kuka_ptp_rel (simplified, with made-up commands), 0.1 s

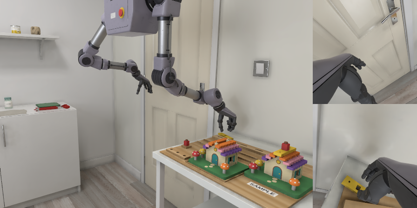R joints -3 -5 74 -25 -37 32, 444 -259 855, 0 0 -100, 95 -31 0, 32, tips 15 23 125, 23 70 125, 5 70 125, -11 40 66, -27 38 59. L joints -32 33 119 15 -48 21, 329 387 997, 0 1 -100, -100 0 0, 96, tips 15 12 123, 26 -105 124, 5 -106 125, -16 -106 122, -40 -102 103. Torso joints 680. Base. Camera -639 -1058 1237, 59 79 -18, 80 -60 1

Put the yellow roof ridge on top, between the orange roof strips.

R: PTP_REL {A1 0.10, A2 0.13, A3 -0.82, A4 -0.28, A5 0.65, A6 0.49}
R: GRIP(37.0)
